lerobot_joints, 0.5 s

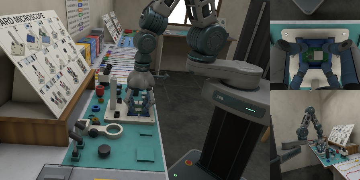R joints 55 -28 19 141 0 21 -28, 377 -253 822, 0 0 -100, 100 1 0, 53, tips 0 -36 157, 36 0 157, 0 36 157, -36 0 157. Torso joints 590. Base. Camera 868 204 1215, -64 -63 -43, -72 69 7
{"j1.pos": 55.4, "j2.pos": -27.9, "j3.pos": 18.6, "j4.pos": 140.9, "j5.pos": 0.1, "j6.pos": 20.6, "j7.pos": -28.2, "grip.pos": 33, "thumb_x.pos": 0.0, "thumb_y.pos": -36.4, "thumb_z.pos": 157.3, "index_x.pos": 36.1, "index_y.pos": 0.0, "index_z.pos": 157.1, "middle_x.pos": 0.0, "middle_y.pos": 36.0, "middle_z.pos": 156.8, "ring_x.pos": -36.4, "ring_y.pos": 0.0, "ring_z.pos": 157.1, "t1.pos": 590.3, "forward.pos": 0.0, "left.pos": 0.0, "turn_left.pos": 0.0}

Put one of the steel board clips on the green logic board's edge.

{"j1.pos": 55.5, "j2.pos": -27.8, "j3.pos": 14.4, "j4.pos": 141.1, "j5.pos": -0.2, "j6.pos": 24.5, "j7.pos": -28.4, "grip.pos": 34, "thumb_x.pos": 0.0, "thumb_y.pos": -36.6, "thumb_z.pos": 157.5, "index_x.pos": 36.7, "index_y.pos": 0.0, "index_z.pos": 157.2, "middle_x.pos": 0.0, "middle_y.pos": 38.0, "middle_z.pos": 157.8, "ring_x.pos": -36.9, "ring_y.pos": 0.0, "ring_z.pos": 157.4, "t1.pos": 590.4, "forward.pos": 0.0, "left.pos": 0.0, "turn_left.pos": 0.0}
